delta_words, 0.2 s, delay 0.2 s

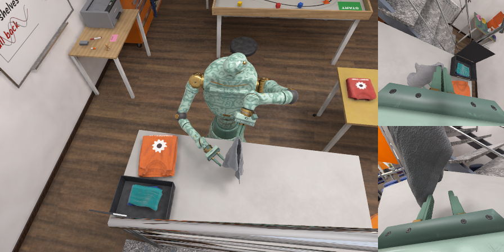R 92 1610 690, 68 14 -72, -73 0 -69, 36. L 168 1181 664, -34 67 -66, -94 -31 17, 3. Base. Camera 1766, -8 85 53, 100 9 0

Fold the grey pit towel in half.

R right 0 L right 0 tipaway 0 close 2 B500500500
